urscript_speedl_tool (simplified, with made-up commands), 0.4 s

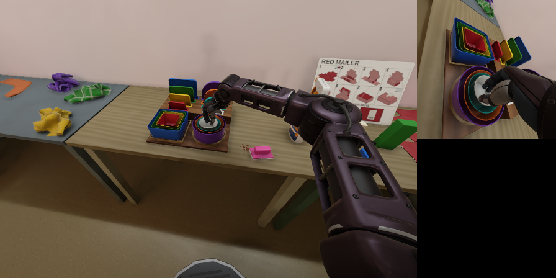R 8 402 501, 6 100 -4, -62 7 78, 15, tips 12 32 105, 17 60 106, 4 59 106, -12 59 105, -26 60 93. Base. Head -6 45. Camera 518, 0 71 71, 100 0 0

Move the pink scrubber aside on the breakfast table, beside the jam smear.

speedl(in_tool([0.000, -0.001, -0.009, 0.00, 0.00, 0.00]), a=5)
rq_move(205)
set_thumb([0.000, 0.000, 0.000])
set_index([0.000, 0.003, -0.003])
set_middle([0.000, 0.003, 0.000])
set_ring([0.003, 0.006, -0.005])
set_little([0.006, 0.007, -0.002])
set_base([0.000, 0.000, 0.000])
set_head([0.00, 0.00])
